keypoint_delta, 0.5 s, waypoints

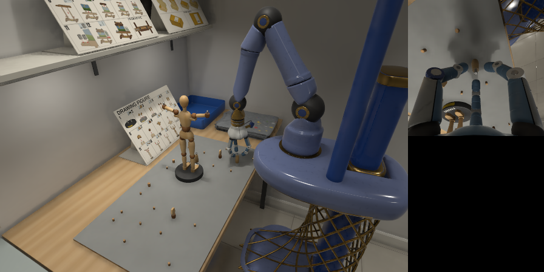R 143 646 953, 4 100 -2, 11 -3 -99, 35, tips 0 -25 146, 23 13 146, -22 13 146. Base. Camera 1514, -1 50 87, 100 3 0

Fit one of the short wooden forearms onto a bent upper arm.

R499546499503499465495501535t500516497i483491496m516490496 B500500500
